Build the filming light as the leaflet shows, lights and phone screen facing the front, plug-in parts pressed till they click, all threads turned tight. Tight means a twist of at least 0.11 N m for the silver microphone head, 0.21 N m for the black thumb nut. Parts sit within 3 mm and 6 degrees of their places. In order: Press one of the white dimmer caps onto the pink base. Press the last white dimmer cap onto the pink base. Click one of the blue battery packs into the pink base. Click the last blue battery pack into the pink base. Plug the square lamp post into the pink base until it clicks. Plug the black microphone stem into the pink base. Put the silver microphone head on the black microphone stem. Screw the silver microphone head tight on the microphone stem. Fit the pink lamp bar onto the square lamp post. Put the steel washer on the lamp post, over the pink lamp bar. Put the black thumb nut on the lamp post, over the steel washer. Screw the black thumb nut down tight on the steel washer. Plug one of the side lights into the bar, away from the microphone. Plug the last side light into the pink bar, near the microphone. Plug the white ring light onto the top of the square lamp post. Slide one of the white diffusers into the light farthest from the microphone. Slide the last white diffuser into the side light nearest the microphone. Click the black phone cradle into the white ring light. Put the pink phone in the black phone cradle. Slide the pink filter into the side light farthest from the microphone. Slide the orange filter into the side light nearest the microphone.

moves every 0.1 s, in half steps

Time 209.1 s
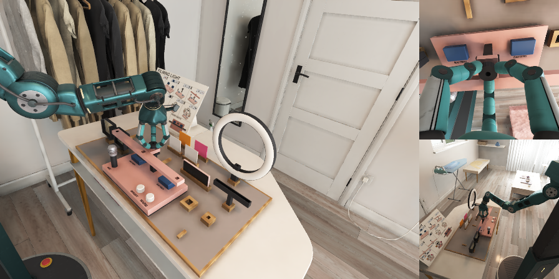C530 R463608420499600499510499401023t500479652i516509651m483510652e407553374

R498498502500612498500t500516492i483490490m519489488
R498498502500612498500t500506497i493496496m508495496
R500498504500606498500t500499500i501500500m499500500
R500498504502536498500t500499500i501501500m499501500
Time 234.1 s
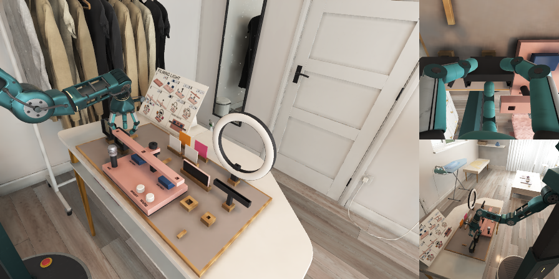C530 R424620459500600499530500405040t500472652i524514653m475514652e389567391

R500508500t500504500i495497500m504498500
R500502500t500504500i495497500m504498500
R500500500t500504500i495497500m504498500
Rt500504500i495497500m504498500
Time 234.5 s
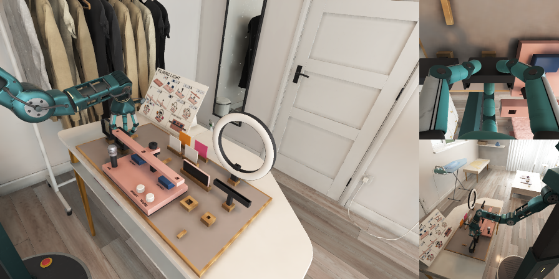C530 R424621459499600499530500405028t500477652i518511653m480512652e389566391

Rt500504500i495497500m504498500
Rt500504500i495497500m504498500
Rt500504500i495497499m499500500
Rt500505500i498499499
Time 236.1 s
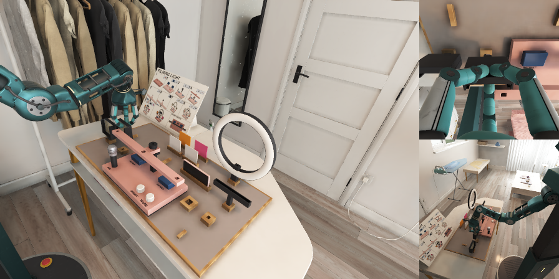C530 R427610459501600500530500405011t500491649i508505650m481511652e391565392

R574446483503500492500i483493490
R585448474503500492500i483493490
R589450469503502492500i483493490
R590454459501502492500i483494489
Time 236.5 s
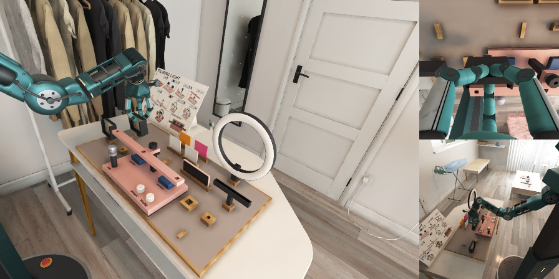C530 R445599454507600502530500405011t500491649i508505650m481511652e401559392

R587456450501502492500i483494489
R582458442501502492500i483494489
R577460435499502494500t499509496i483494489m523486486
R573466427t499508496i483495490
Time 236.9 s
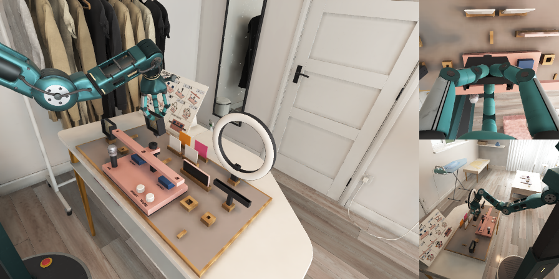C530 R464590441512599503528499404011t500491650i508505650m481511652e411554387

R570470420498502500500t499508496i482495490
R565474414498502502500t499509496i482495490
R559478409495502506500t499509496i482495490
R552484405495500510500t499509496i482496490
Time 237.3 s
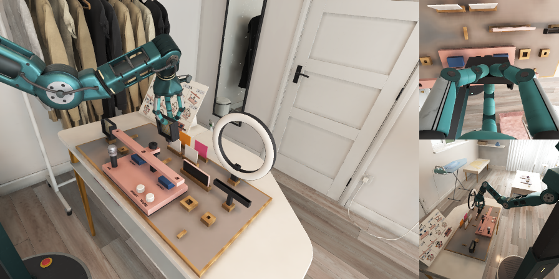C530 R478584423510599501527498404011t500491650i508505651m481511652e420548379

R548488402497498512500t499508495i482496489
R544496400497498512500t499508495i482496490
R540500399497500512500t499508495i482496489
R534508403497500512500t499508496i482496490
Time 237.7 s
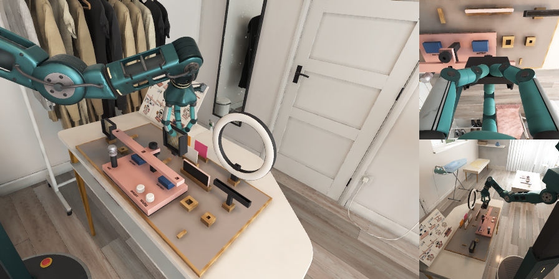C530 R488583401501600499528498404011t500491650i508505650m481511652e430540368

R527512410497498508500t499508496i482497490m524486485
R517512433496498504500t499508496i483497490
R508510461496500504500t498508496i483497490
R504506482t498508496i483497490
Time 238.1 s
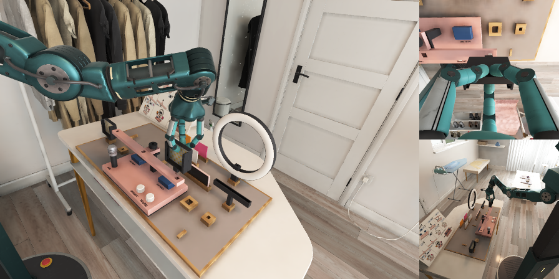C530 R492586386497600497529498404011t500490650i508505650m481511652e434534361

Rt498508496i483497491
Rt498508496i483498491
Rt498507496i483498491
Rt498507496i483498491
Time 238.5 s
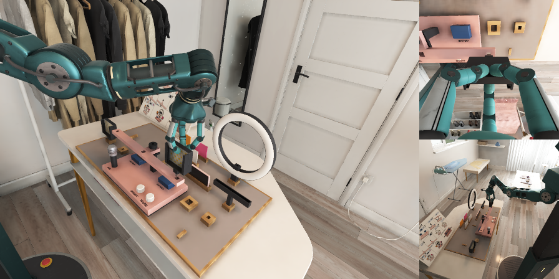C530 R492586385496600496529497404011t500490650i508505650m481511652e434534361

R498502500502500498500t498507496i483498491
R498506498t498507496i483498491
R498508496502500500500t498507496i483499491
R500508496504502500500t498507496i483499491m525485484
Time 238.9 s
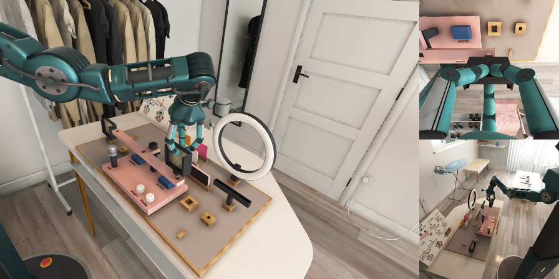C530 R492588385497600498529499404011t500490650i508505650m481511652e434535360

R500510498t498507496i483499491m525485484
R500510500500500498500t498507496i483499491m525485484
R500510500t498507496i483499491m525485484
R500510500t498507496i483500491m525485484
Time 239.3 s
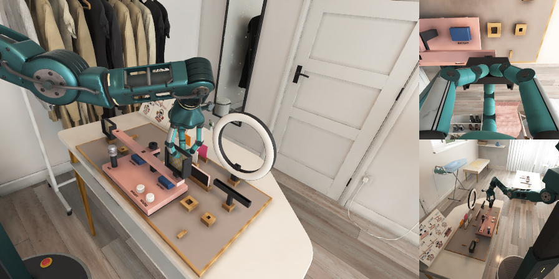C530 R492590385498600499529499404011t500490650i508505650m481511652e433536360

R500510500t498507497i483500492
R500512500t498506497i483500492
R502500500t498506497i483500492
R500498500t498507497i483500492
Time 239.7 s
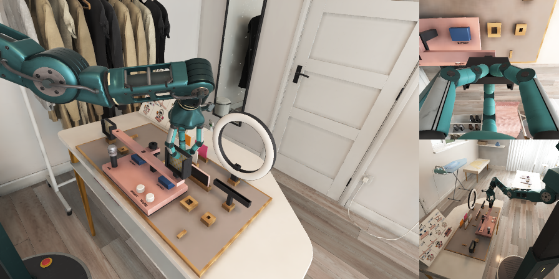C530 R492590385498600498529499404011t500490650i508505650m481511652e433536360

R500500500t498507497i483501492
Rt498507497i483501492
Rt498507497i483501492
Rt498507496i483501492
Rt498507496i483501492m525485484
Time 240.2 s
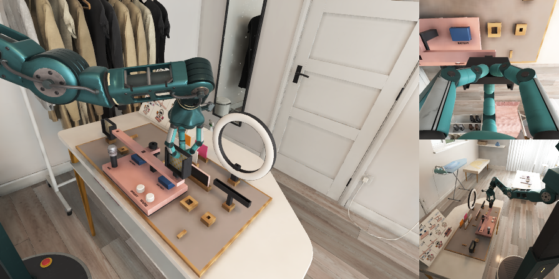C530 R492590385498600499529499404011t500490650i509505650m481511652e433536360

R500506498t498507496i483501492m525485484
R500512498t498507497i483501492m525485484
R498518500500500502500t498506497i483501492m525485484
R498524500t498506497i483501492m525485484
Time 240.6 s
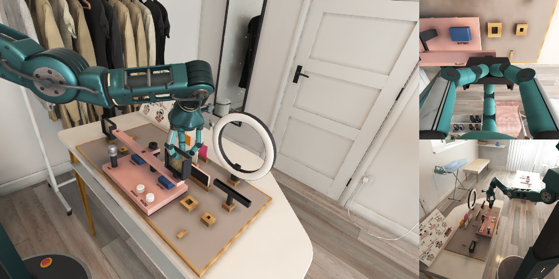C530 R492591385497600499529499404011t500490650i508505650m481511652e433536360

R500526498t498506497i483501493m525485484
R498530498t498506497i483501493m525485484
R498530498t498506497i483501493
Rt500511494i483490489m522487489
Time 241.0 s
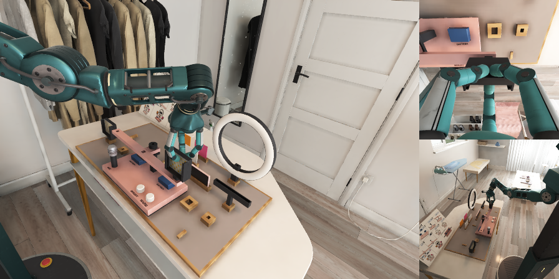C530 R492593385498600499529499404011t500491650i508505650m481511651e434535360

R500512498
R498502498i484491489m521488489
R500498498t500504498i493496496m511494496
R500498498t500499500i501500500m501500500
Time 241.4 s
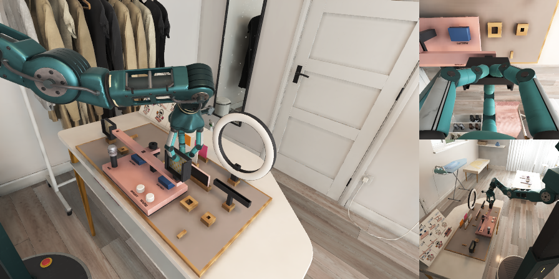C530 R492592385497600498529499404011t500491650i508505650m480512652e433536360

Rt500499500i501501500m500500499
Rt500498500i502501500m500500499
Rt500498500i502501500m499500499
Rt500497500i503502500m498501500
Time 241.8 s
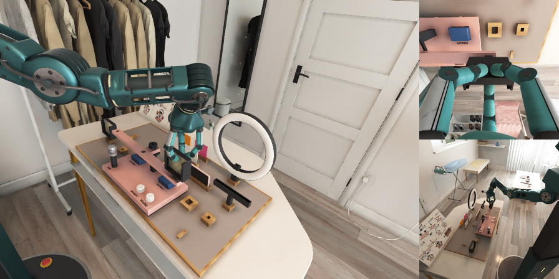C530 R492592384497600498529499404016t500488650i510506650m478513652e433536360

Rt500485501i513508501m492505500
Rt500480502i519511502m490506501
Rt500486502i513508502m493504501
Ri506503501m498501500
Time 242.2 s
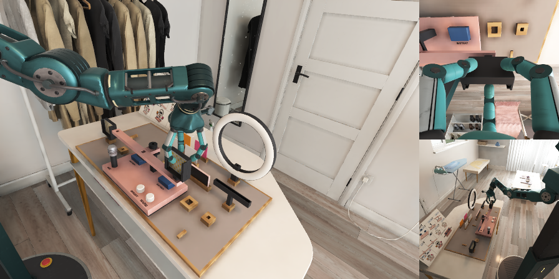C530 R492592384497600498529499404047t500470652i526515652m469518653e433536360

Rm502499500
Rm503498500
Rm504498500
hold
hold
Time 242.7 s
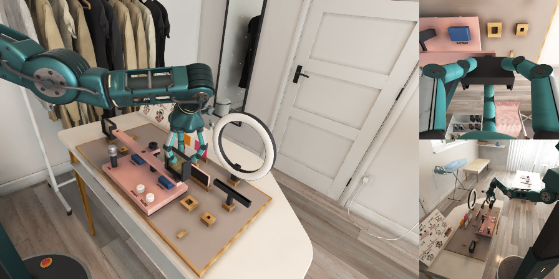C530 R492592384497600498529499404045t500469652i526515652m473516653e433536360

R500492502
R500478502
R500466502
R498460504
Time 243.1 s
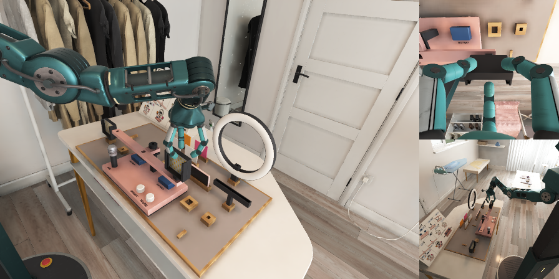C530 R492588385497600498529499404044t500469652i526515652m474515652e433536360

R490464523500502502500
R477472548500504504500
R463486571500506504500
R451500588497506506500
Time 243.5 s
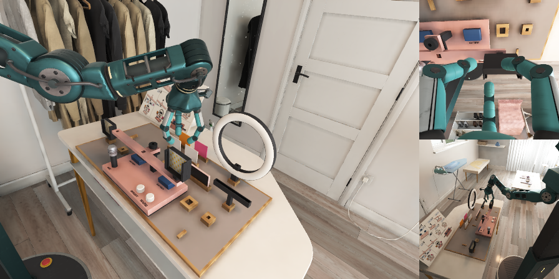C530 R487582394495600498526500403044t500469652i526515652m474515652e431538365

R442510595497504506500
R438514594498504504500
R435518588500502504500
R433522584
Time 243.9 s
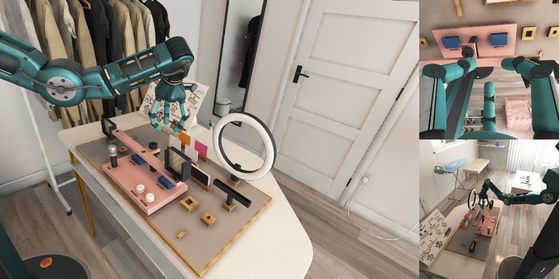C530 R474585415492600497523499403044t500469652i526515652m474515652e424545376

R430524582500498502500
R426526579
R424528577500496498500
R422530575
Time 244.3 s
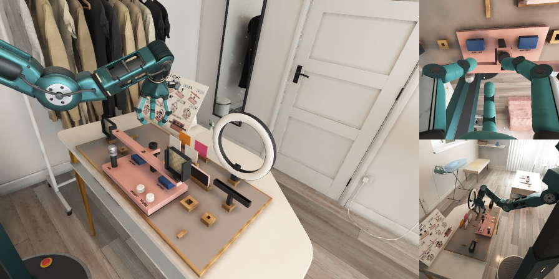C530 R458591432492600496525498403044t500469652i526515652m474515652e414553384

R421530573500496498500
R421532571500494498500
R419532570502496496500
R419532568502498496500
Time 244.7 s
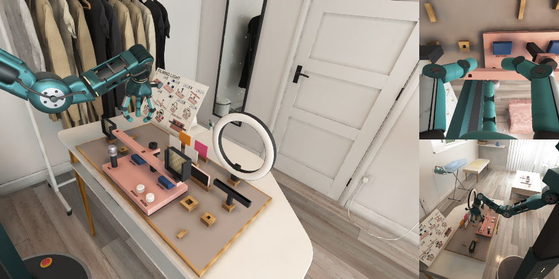C530 R440598448494600496528498404044t500469652i526515652m474515652e402558391

R419532568502498496500
R417532568
R417534568502498498500
R419536566504498496500
